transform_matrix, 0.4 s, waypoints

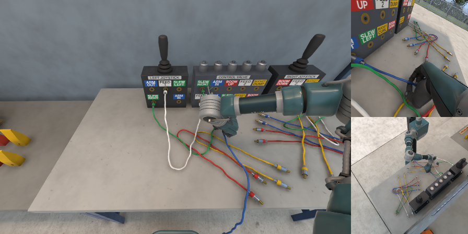R 513 -209 28, 25 5 -97, 1 -100 -5, 0, tips 18 39 105, 20 48 106, 6 44 66, -10 40 59, -21 40 53. Base. Head 0 47. Camera 134 -3 521, 68 0 -73, 0 -100 0
matrix: 0.969 0.011 0.248 0.513 -0.002 -0.999 0.053 -0.209 0.248 -0.052 -0.967 0.028; gripper: 0.000; thumb: 0.018 0.039 0.105; index: 0.020 0.048 0.106; middle: 0.006 0.044 0.066; ring: -0.010 0.040 0.059; little: -0.021 0.040 0.053
base: 0.000 0.000 0.000
head: -0.001 0.821

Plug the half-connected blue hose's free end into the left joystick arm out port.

matrix: 0.969 0.011 0.247 0.509 -0.003 -0.999 0.053 -0.209 0.248 -0.052 -0.967 0.034; thumb: 0.020 0.054 0.096; index: 0.023 0.035 0.097; middle: 0.006 0.045 0.063; ring: -0.011 0.042 0.057; little: -0.021 0.042 0.050
